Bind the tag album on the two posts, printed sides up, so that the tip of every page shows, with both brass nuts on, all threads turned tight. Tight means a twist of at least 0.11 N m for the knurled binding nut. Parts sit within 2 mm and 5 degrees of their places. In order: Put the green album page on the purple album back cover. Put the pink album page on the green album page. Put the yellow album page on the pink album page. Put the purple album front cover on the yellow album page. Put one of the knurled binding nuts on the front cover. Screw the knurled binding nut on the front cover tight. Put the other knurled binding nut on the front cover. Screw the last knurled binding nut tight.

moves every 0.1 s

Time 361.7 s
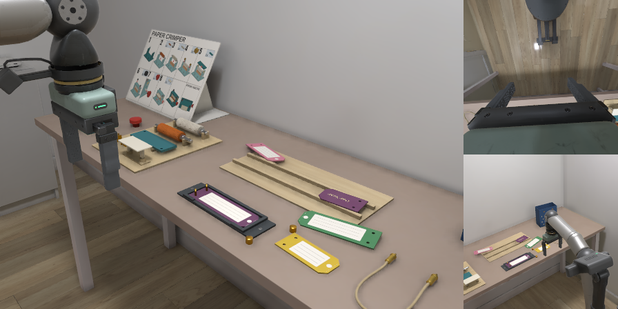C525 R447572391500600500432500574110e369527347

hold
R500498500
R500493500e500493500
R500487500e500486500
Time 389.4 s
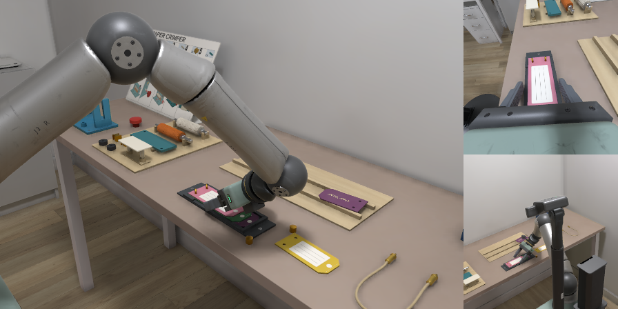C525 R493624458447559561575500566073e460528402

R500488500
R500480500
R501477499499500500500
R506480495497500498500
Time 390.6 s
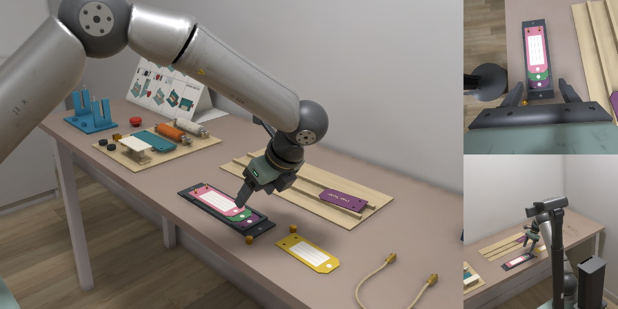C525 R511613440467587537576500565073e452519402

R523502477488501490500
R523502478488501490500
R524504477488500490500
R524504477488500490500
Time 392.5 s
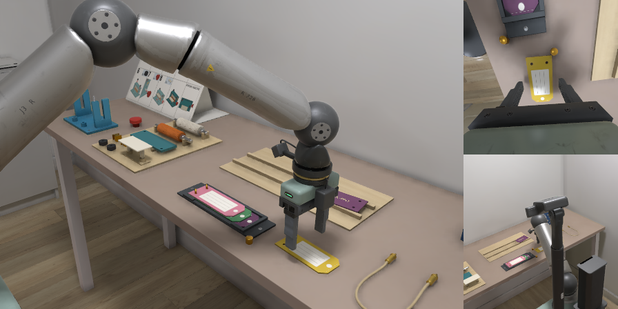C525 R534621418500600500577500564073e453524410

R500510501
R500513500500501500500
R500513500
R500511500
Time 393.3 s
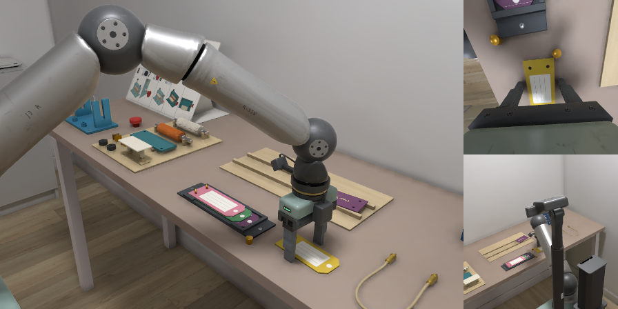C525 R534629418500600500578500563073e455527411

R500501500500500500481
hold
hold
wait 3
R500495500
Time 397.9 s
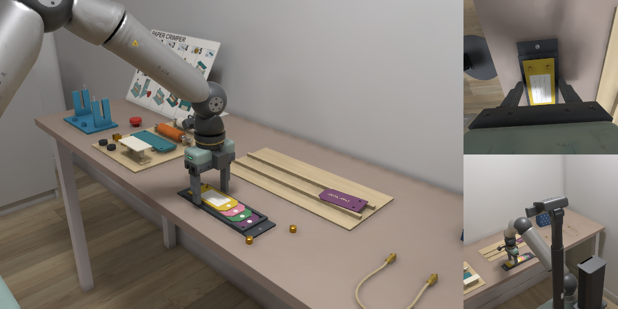C525 R487625464500600500574500567073e423514428

R500500500
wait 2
R500495500
R500489500
R500482500
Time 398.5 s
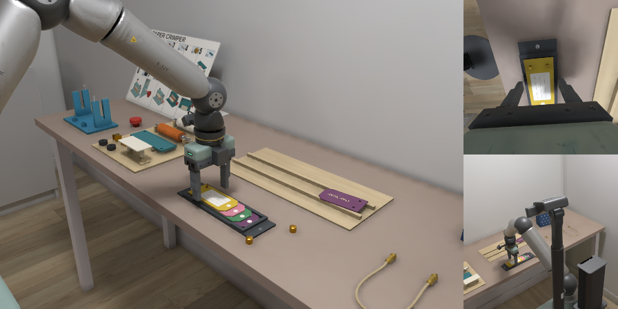C525 R487622464500600500574500567073e422513427

R501479500
R506481500501497500500
R512485499501492499500
R523489499502485498500
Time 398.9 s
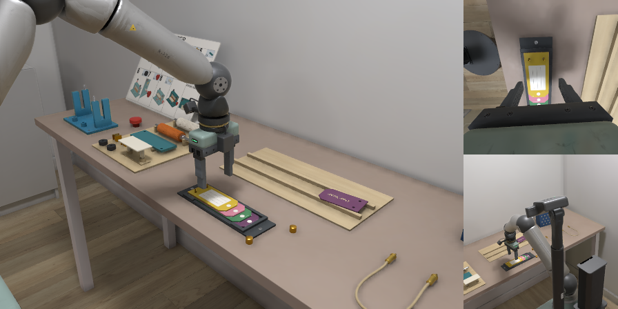C525 R491614464501600502567498574073e422510424

R532491499502480497500
R538494497502477496500
R539496498503475496537
R540497498503474496500
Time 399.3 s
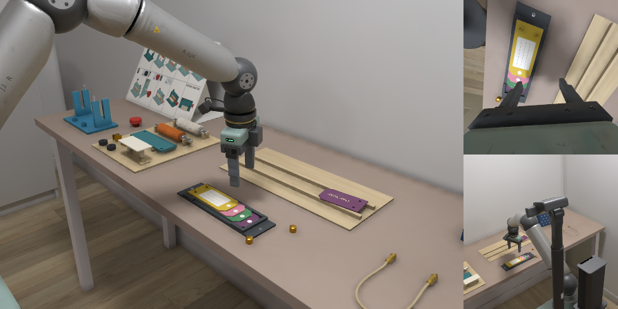C525 R505611464505600506541493591075e431513421

R541498497502474495500
R540498498502474494500
R540499498502474494500
R541500498501474494500
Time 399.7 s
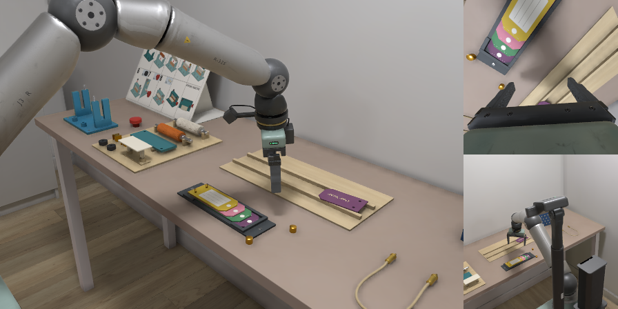C525 R526611463510599512497488599110e443519417

R541500498501475493500
R540500498501475493500
R540500498500475493500
R540503498500475492500
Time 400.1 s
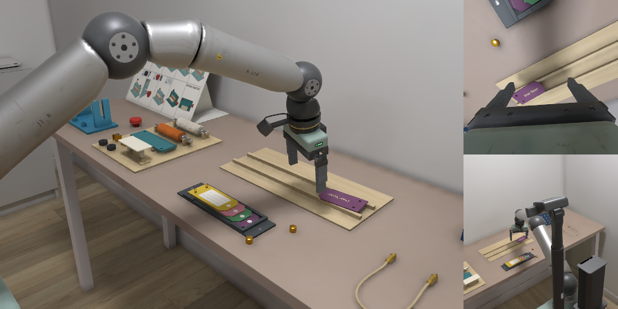C525 R541611462513598516463490592110e455529414

R539504498500475492500
R537505498500477492500
R533507498500480493500
R526509499500484494500
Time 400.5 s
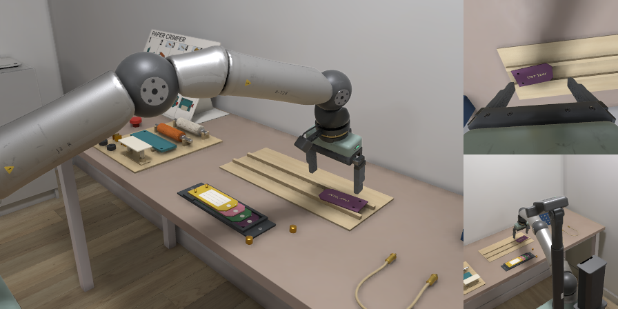C525 R559613461518596522430497571110e466543410

R520510499499488495500
R512509500499493497500
R505508500500497499500
R502505500
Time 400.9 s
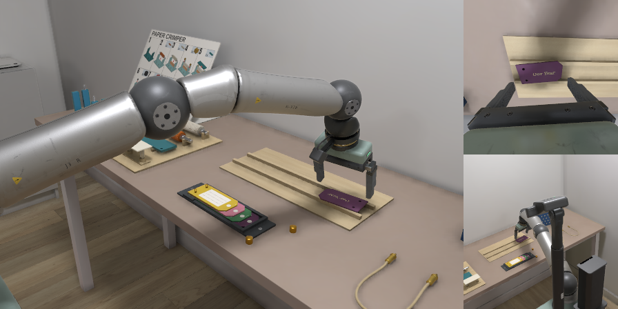C525 R563617461519595523423500564110e470553410

hold
hold
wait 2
R499502500
R499505500
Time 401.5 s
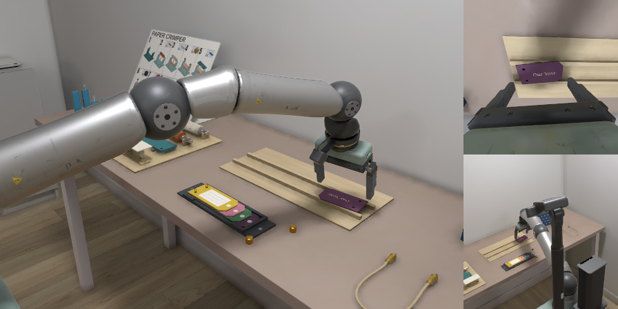C525 R563618461519595523424500565110e470553410

R500508501500499499500
R500512501
R500512500
R500511500
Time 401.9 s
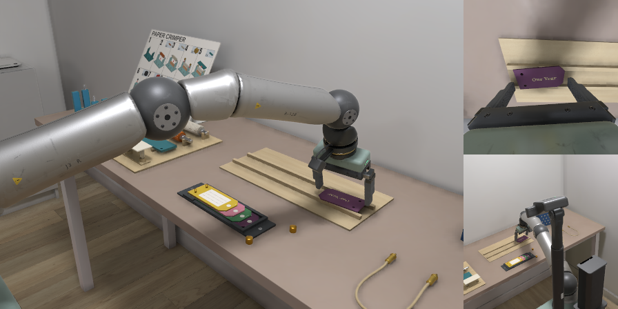C525 R563622461520595523423500564110e470553410

R500508500
R500505500
hold
hold
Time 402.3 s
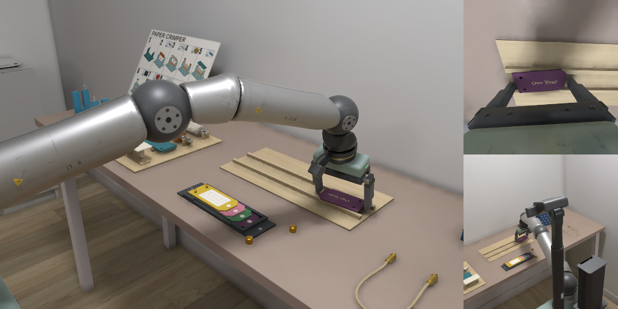C525 R563625461520595523423500564110e470554410

R500500500500500500488
hold
hold
hold
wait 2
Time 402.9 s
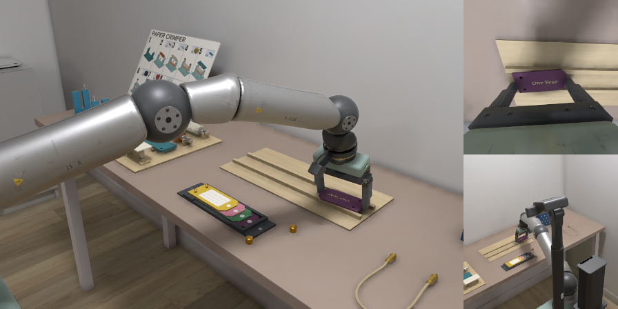C525 R563625461520595523423500564101e470554410

R500494500
R500488500
R500480500
R499476500
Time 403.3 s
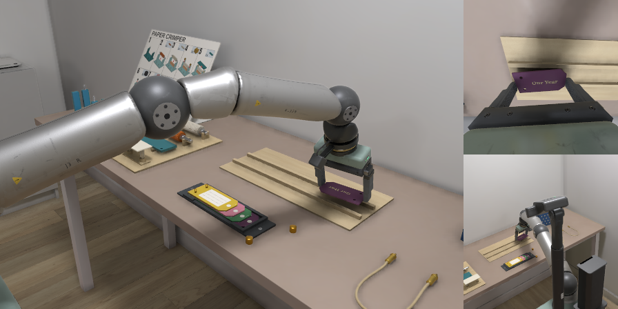C525 R563618461520595523423500564101e470552410

R495478500498495500500
R489486500496488499500
R482492501494481499500
R477493501492475498500
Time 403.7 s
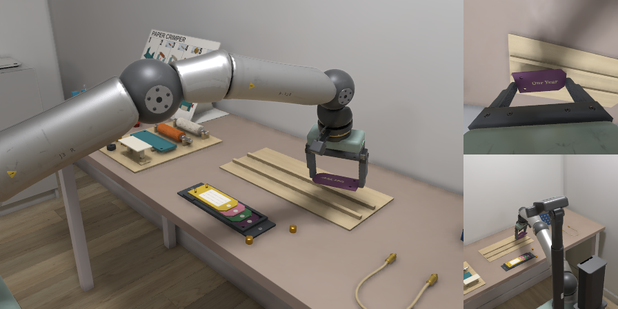C525 R557612461517596521411506545101e467546409

R474496501491472499500
R472497502491471499500
R473499501491470500500
R473500501492470501500
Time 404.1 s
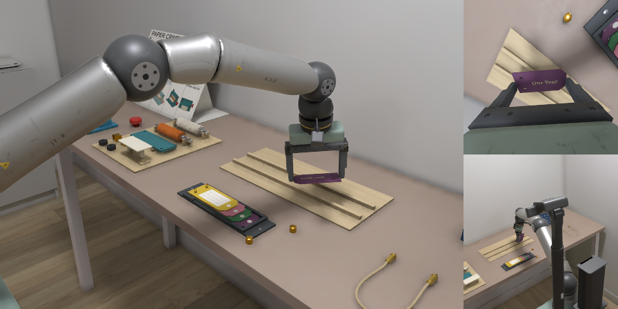C525 R545611462510599514401510500101e463537410

R473500501493470501500
R473499501493470501500
R473500501493470502500
R473501501494470503500
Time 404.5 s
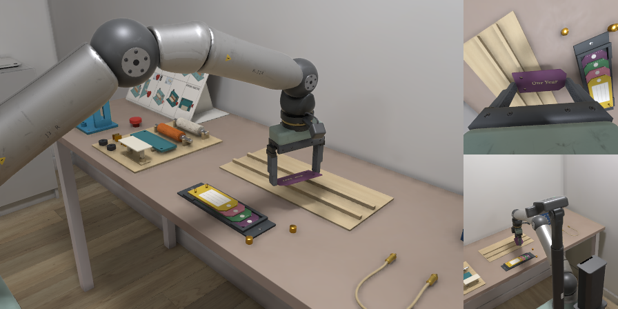C525 R533612462503600506411506455101e459531409

R473501501495470503500e491489501
R473501501496470503500
R473502501496470504500
R473501501496470505500
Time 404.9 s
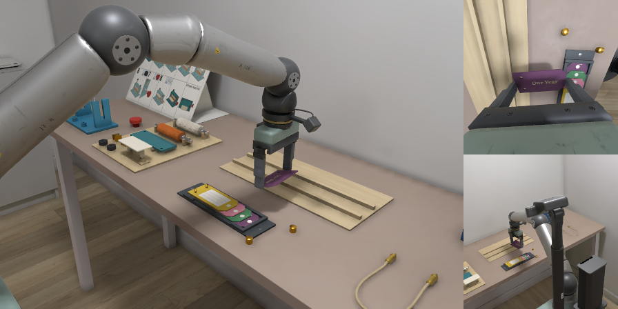C525 R521612462497600500441498419101e456527409

R473502501497470505500
R473502501498470505500
R473502501498470506500
R473502501498470507500
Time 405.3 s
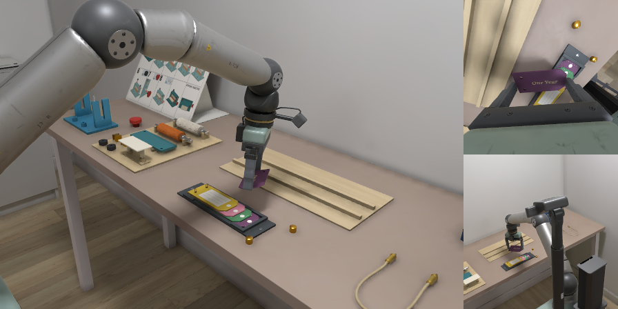C525 R509613463490599493484491402101e454524408

R473503501499470507500
R473503501499470508500
R473504501500471508500
R474505501500471509500
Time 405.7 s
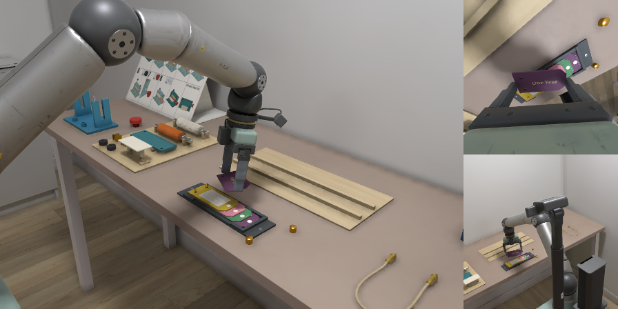C525 R499615463484598487525491404101e454523408

R475506501501472509500
R477508502501475508500
R480509501501480507500
R485510501501484506500
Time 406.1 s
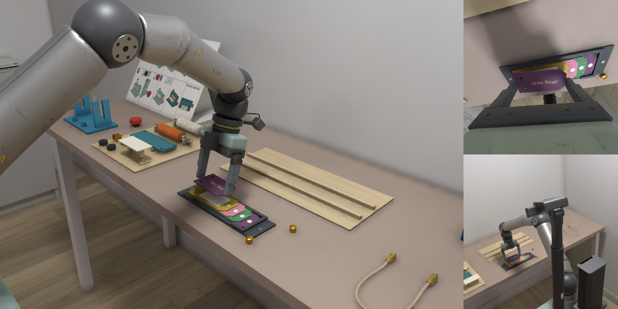C525 R489618464479596481560497420101e454524408

R491510500501490504500
R496508500501496502500
R498504500
R499501500500499500500
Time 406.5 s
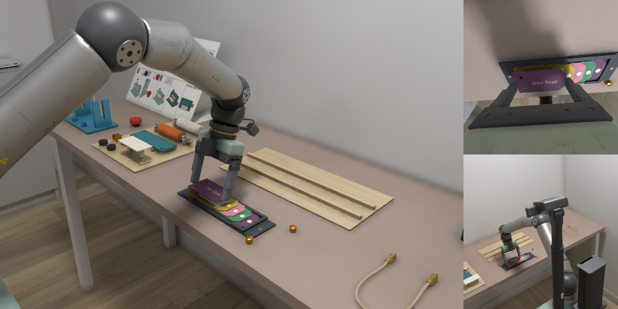C525 R486621464477595480567501426101e455525408

hold
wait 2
R501501500
R501502500
R500503500
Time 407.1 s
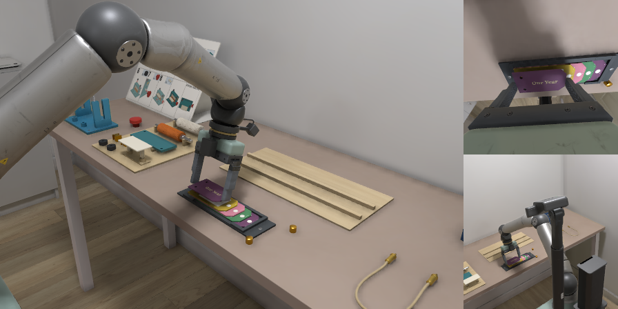C525 R486621464477595479568500427101e455525408

R500503500
R500503500
hold
hold
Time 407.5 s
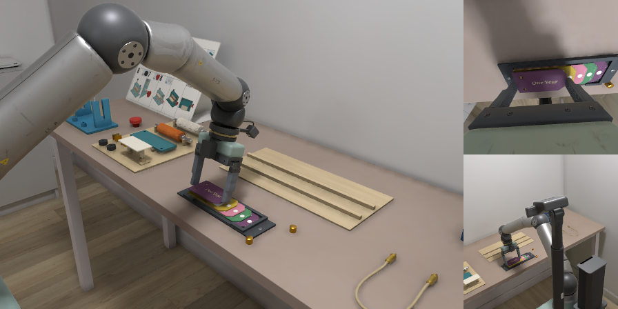C525 R486622464477595479568500427101e456526408

hold
R500501499
R500502500
R500502500
R500502500500500500510
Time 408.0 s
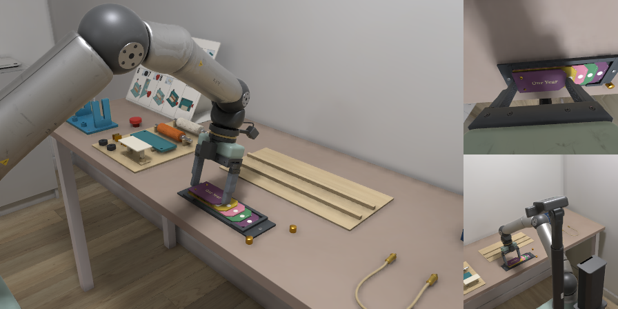C525 R486623464477595479568500427101e456526408

hold
hold
hold
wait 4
R500494500
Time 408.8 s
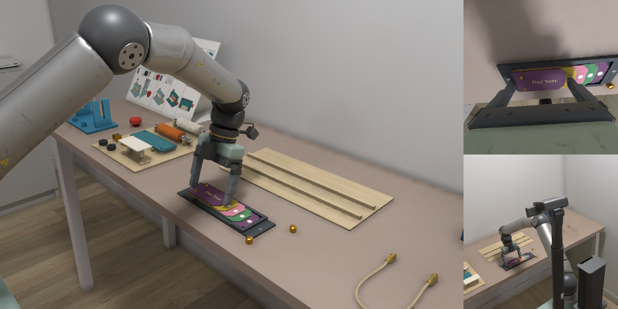C525 R486623464477595479568500427110e456526408

R500488500
R500480500
R501476499500502499500
R503480494498511497500
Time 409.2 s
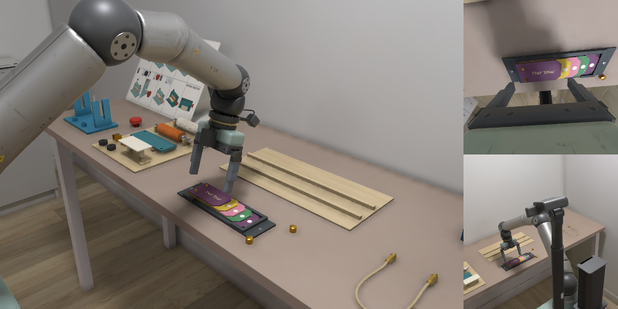C525 R486614463478595480565499424110e454523407

R506487489497520495500
R509493484496529492500
R511495480495536490500
R512498479495539489500
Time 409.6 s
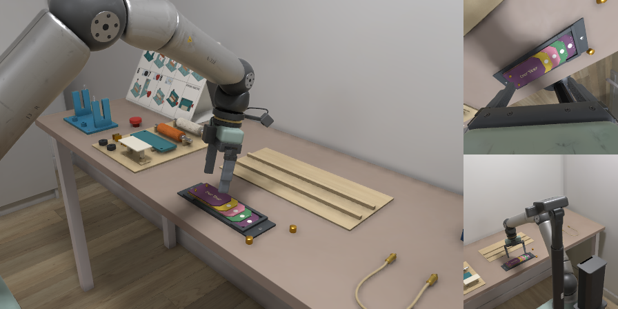C525 R490611457480597483530489405110e450516403

R512499479496540489460
R512500478497540490460
R512501478497540491460
R512502478498541492461
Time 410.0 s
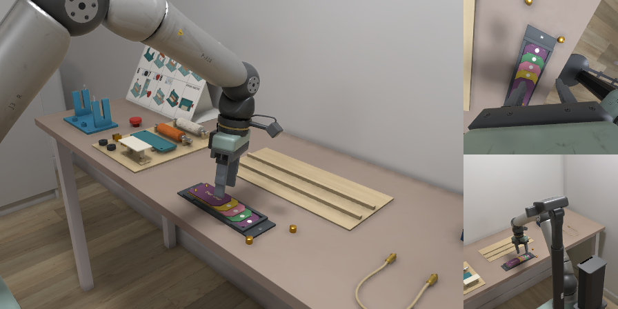C525 R496612446487598489460484410046e445511400

R512502478498541492500
R513502478498541492500
R512503479499541493500
R512504478500541493500
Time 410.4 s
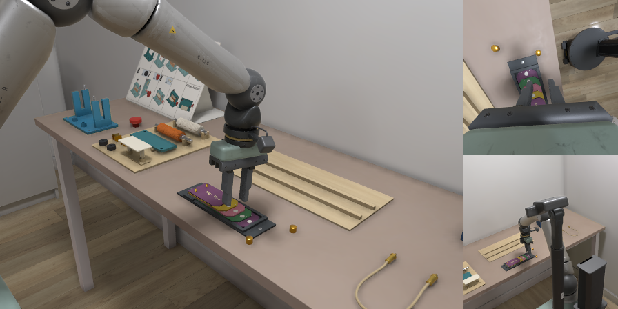C525 R501613436493600494413491452031e442507398

R512505478501541494500
R511507480501539495500
R511509481502536496500e497499502
R508511485502530497500
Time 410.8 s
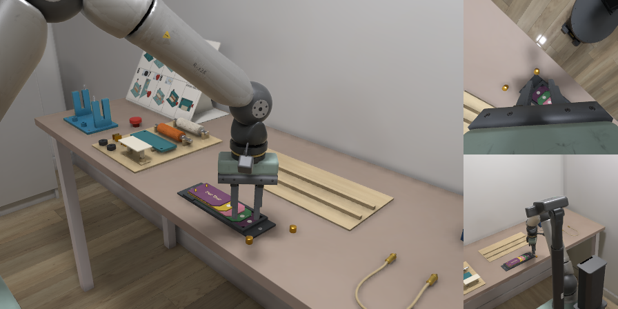C525 R506616428498600499400498507031e440506397

R506512488501523497500
R504511492500513498500
R502509497500506499500
R501505500
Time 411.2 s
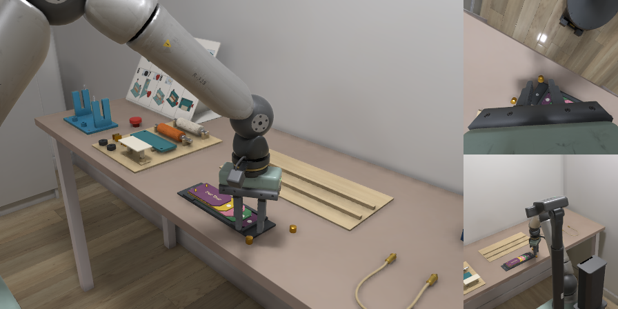C525 R508621425500600500403500525031e441507398

hold
hold
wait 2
R500502500
R500505500
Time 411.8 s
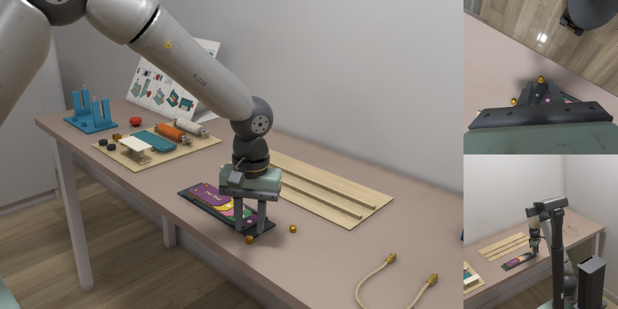C525 R508621425500600500403500525031e441507398

R499509500
R499512500
R500512501
R500510500
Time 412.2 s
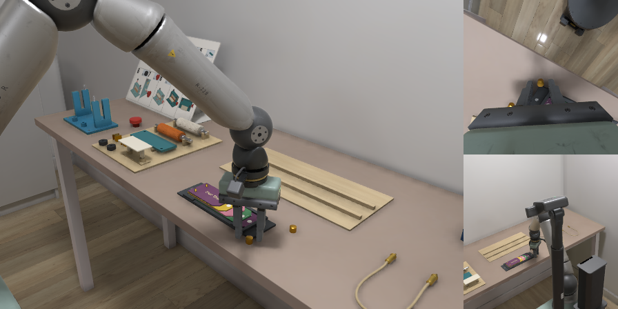C525 R508626425500600500403500525031e443509399

R500507500
R500504500
R500502500
hold
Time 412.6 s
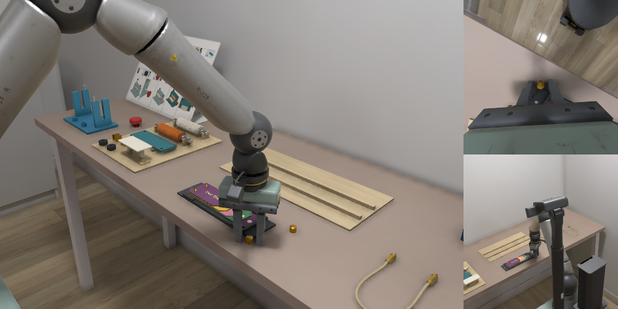C525 R508628425500600500403500525031e444510400

R500500500
R500500500500500500468
hold
hold
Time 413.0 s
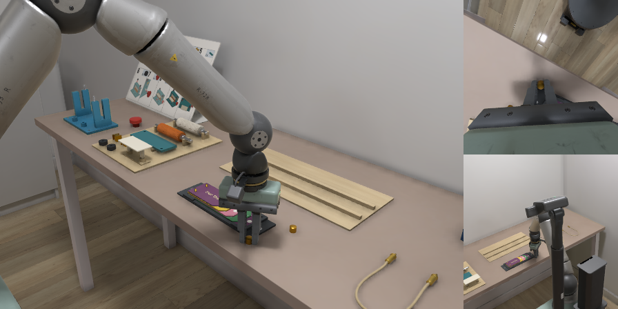C525 R508628425500600500403500525014e444510400

hold
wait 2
R500494500
R500487500
R500480500
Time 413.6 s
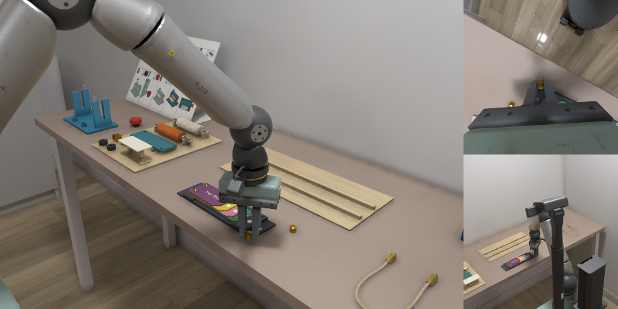C525 R508624425500600500403500525014e443509399

R499477501500498501500
R496480506500489501500
R493486511500479500500
R490490515500469500500
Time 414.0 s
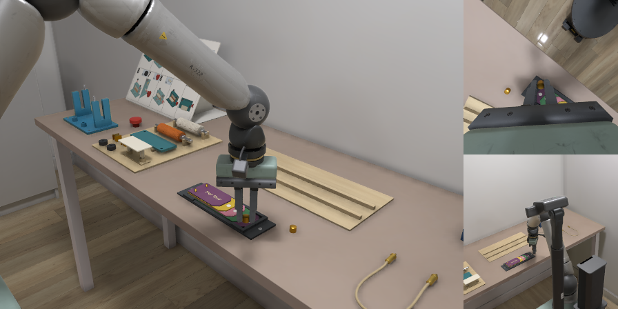C525 R505616428500600500400500502014e439505397

R487493519500462500500
R486495521500458500500
R485496522500457500500
R485497522501457500500
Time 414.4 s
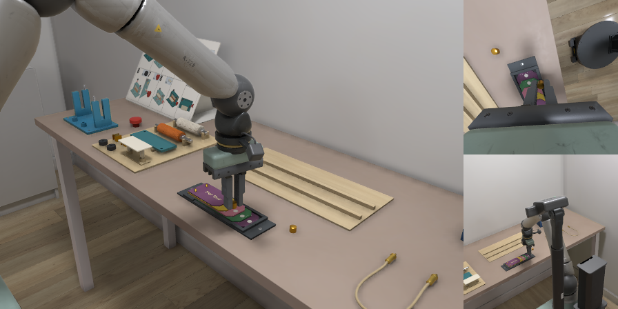C525 R499614438500600500419500442014e438504396

R485498522501457500500
R485499521500456500500
R485500522500456500500
R485500522500457500500
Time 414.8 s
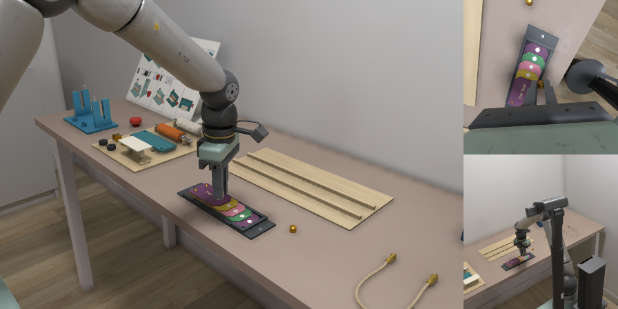C525 R492614447500600500473500404014e438504395

R485500522500457500500
R485500522500456500500
R486501521500457501500
R486502521501457501500
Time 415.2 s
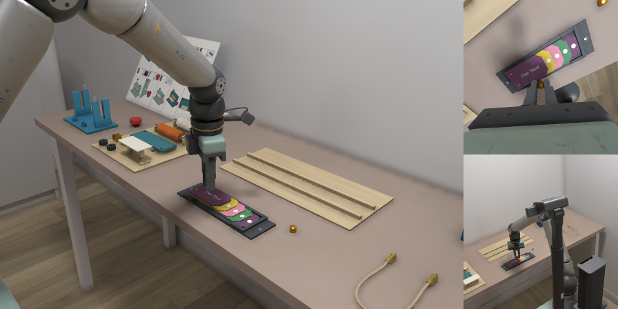C525 R486614457500600500538500408014e440506396

R485503522501457500500
R485505521500459500500
R487507519500462500500e517513499
R490509515501469500500e524517493
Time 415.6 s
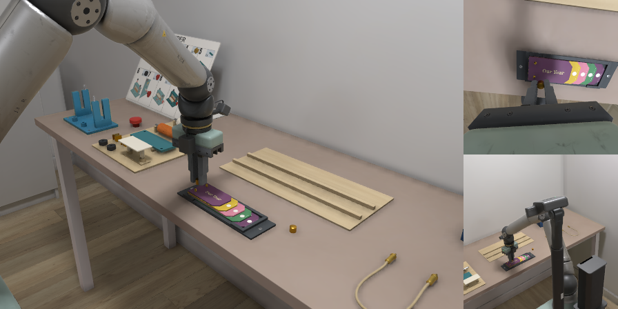C525 R480616465500600500581500441014e445510396

R493510511501477500500e523517492
R495510508500486500500e517514496
R497508504500493500500e511510498
R499505501e506505498
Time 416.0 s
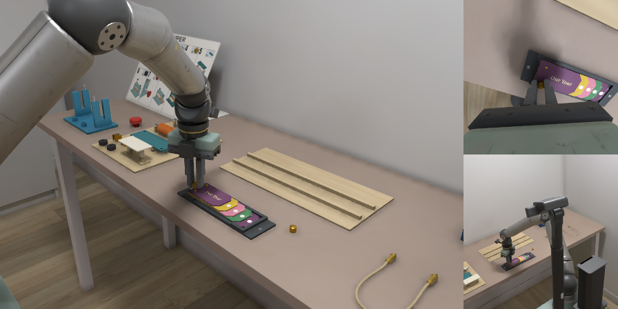C525 R478620468500600500593500463014e453516394

hold
R500500500500500500500
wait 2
R500501500
Re504504498
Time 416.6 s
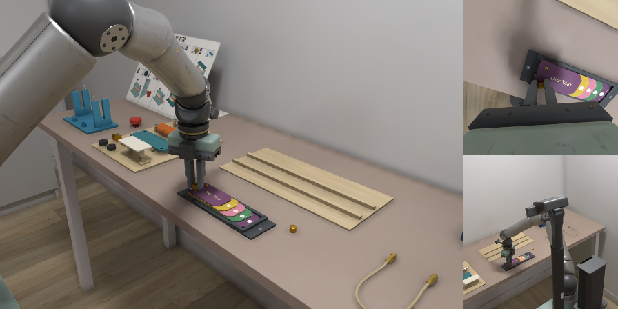C525 R478621468500600500593500463014e454516394

R500502500
R500503499e507506496
R500504500e508507496
R501504500e506506497
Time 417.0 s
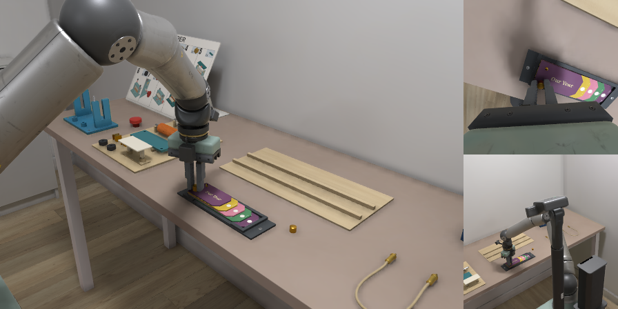C525 R478622468500600500593500463014e457519392

R500502500e503503499
Re501501499
hold
hold
R500501500500525500500
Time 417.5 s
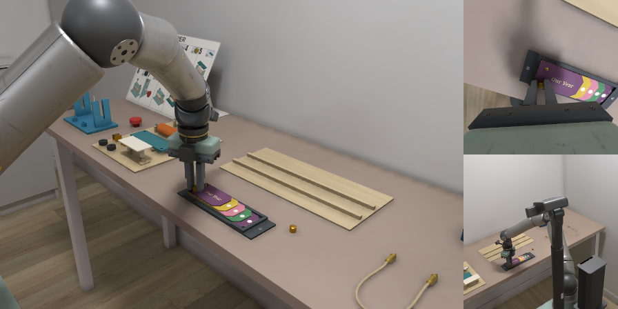C525 R478622468500600500593500463014e457520392

R500501500500550500500
R500501500499558500500
R500501500499558500500
R500501499500559500500
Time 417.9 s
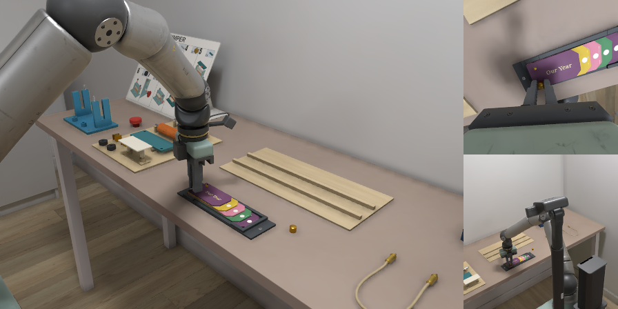C525 R478622468500600500537500407014e451515397

R500501499500559500500
R500501500499559500500
R501501500500559500500
R500501500500559500500
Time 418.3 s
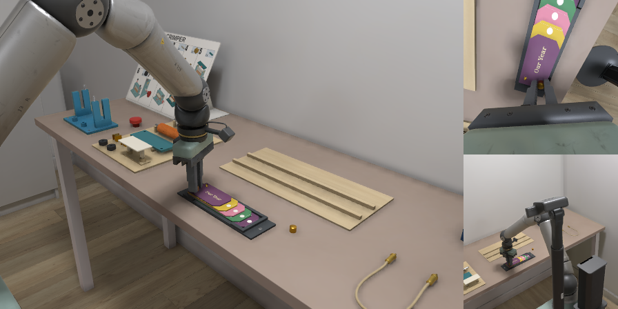C525 R478622468500600500450500414014e444511403

R500501499500559501500
R500501500500558500500
R500501500500558500500
R500501500500559501500
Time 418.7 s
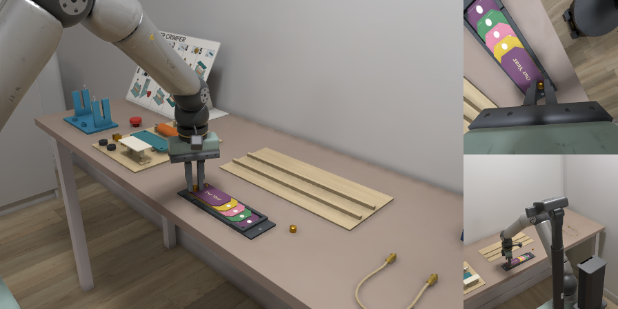C525 R478622468500600500401500485014e437509408

R500501500499559501500
R500501500500559500500
R500501500500559500500
R500501499500559501500
